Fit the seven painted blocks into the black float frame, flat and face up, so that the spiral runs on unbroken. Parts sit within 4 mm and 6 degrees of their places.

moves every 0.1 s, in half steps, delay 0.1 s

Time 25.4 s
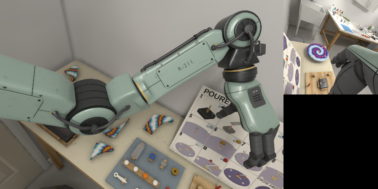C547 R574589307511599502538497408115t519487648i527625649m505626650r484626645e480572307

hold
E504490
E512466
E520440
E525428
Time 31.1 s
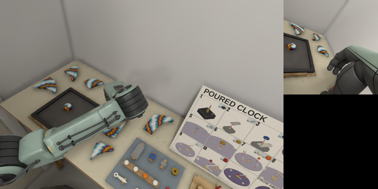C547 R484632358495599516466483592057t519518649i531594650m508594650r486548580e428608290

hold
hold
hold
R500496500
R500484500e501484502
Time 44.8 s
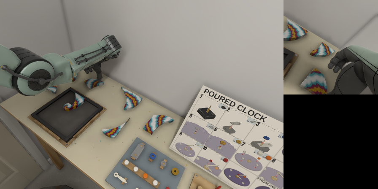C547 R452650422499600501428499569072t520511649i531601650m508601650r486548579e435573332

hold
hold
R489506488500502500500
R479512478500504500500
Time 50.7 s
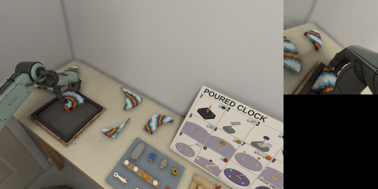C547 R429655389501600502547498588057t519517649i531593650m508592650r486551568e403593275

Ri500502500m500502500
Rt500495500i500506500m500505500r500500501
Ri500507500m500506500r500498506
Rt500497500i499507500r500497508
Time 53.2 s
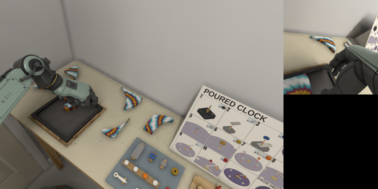C547 R452647368501600508600499509047t519523649i531589650m508589650r486548580e402593273

R546502457503558498500
R546500457503558498500
R546500457502558499500
R544500459500558497500
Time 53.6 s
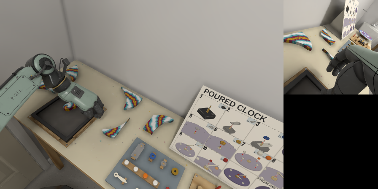C547 R462647359505599510594498465047t519523649i531589650m508589650r486548579e403593278

R544502461500556497500
R540500464500552497500
R537500466500546497500
R533502471500540497500
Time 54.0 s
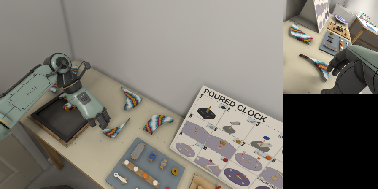C547 R472647350510599508571498429047t519523649i531589650m508589650r487548579e406593285

R529502475500536497500
R524504478500532497500
R520506480500526500500
R517510486500520500500
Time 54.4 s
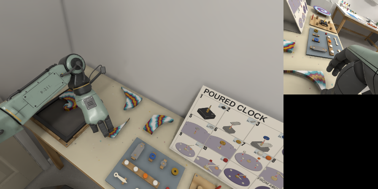C547 R479647344514599506548498412047t519523649i531589650m508589650r487548579e410592290

R512512489499514498500
R507510493499510498500
hold
hold
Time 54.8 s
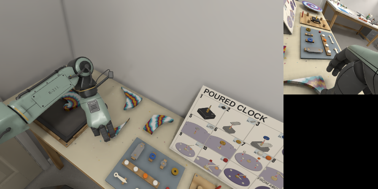C547 R482650341515599504537498407047t519523649i531589650m508589650r487548579e412592293

hold
R515506507
R528514512500502500500
R524526510
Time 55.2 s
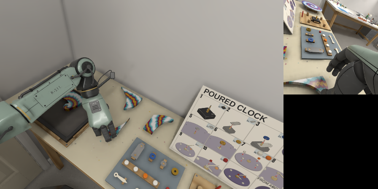C547 R484651342516599504536498407047t519523649i531589650m508589650r486548579e413592294

R515536507
R507534503
R501522502t500502500i500498500m500499500
R500512500t500505500i500494500m500495500
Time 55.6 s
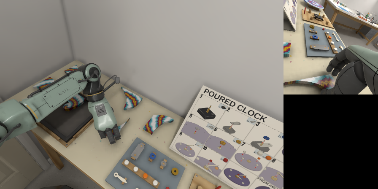C547 R487658343515599503536498407047t519523649i531589650m508589650r487548579e415591297

Rt500509500i500491500m500492500
R500500500t500510500i500490500m500490500
Rt500506500i500494500m500495500
Rt500502499i500498499m500500499
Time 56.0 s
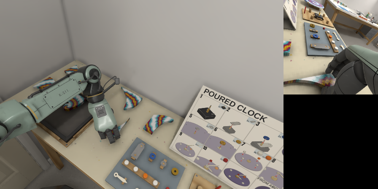C547 R487659343516599504536498407033t519529649i531580651m508581650r487548579e416591298

Rt501507498i499498499m500499499r500500498
Rt501511497i499496498m500497498r500500496
R500496500m500496499
R500484500t501510498i499493499m500494499r500500496
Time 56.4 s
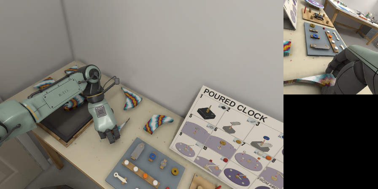C547 R487659343516599504536498407032t520530649i531581650m508582650r487548576e415591297

R500470503500498500500r500500497
R495458511500490500500r500500497
R491454519500480500500r500501497
R485464528500470500500
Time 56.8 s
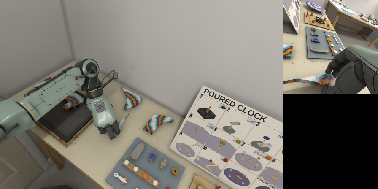C547 R486651345515599505541498409031t520530649i531580650m508581650r487549572e415591297

R483476534500460500500i499494498r500501497
R477488541500452500500
R474496546500446500500r500501498
R471500545500444500500
